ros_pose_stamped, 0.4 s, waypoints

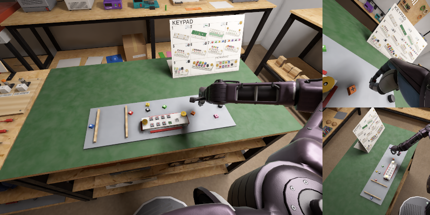R 434 -366 61, 5 -3 -100, 89 -45 6, 3, tips 13 29 104, 13 51 105, 6 37 54, -8 34 49, -18 34 44. Base. Head -24 52. Camera 119 -34 558, 57 -25 -78, -40 -92 0
pose: {position: {x: 0.4344, y: -0.3659, z: 0.0615}, orientation: {x: 0.851, y: 0.524, z: 0.014, w: 0.026}}
gripper: {position: 0.0025}
thumb: {thumb_x: 0.0127, thumb_y: 0.0291, thumb_z: 0.1044}
index: {index_x: 0.0130, index_y: 0.0511, index_z: 0.1055}
middle: {middle_x: 0.0057, middle_y: 0.0372, middle_z: 0.0545}
ring: {ring_x: -0.0085, ring_y: 0.0341, ring_z: 0.0493}
little: {little_x: -0.0180, little_y: 0.0343, little_z: 0.0443}
base: {forward: 0.0000, left: 0.0000, turn_left: 0.000}
head: {pan: -0.412, tilt: 0.900}

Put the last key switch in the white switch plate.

pose: {position: {x: 0.4160, y: -0.2486, z: 0.0739}, orientation: {x: 0.807, y: 0.590, z: 0.013, w: 0.020}}
gripper: {position: 0.0000}
thumb: {thumb_x: 0.0134, thumb_y: 0.0368, thumb_z: 0.1026}
index: {index_x: 0.0149, index_y: 0.0425, index_z: 0.1025}
middle: {middle_x: 0.0056, middle_y: 0.0372, middle_z: 0.0543}
ring: {ring_x: -0.0087, ring_y: 0.0353, ring_z: 0.0482}
little: {little_x: -0.0176, little_y: 0.0338, little_z: 0.0445}
head: {pan: -0.410, tilt: 0.901}
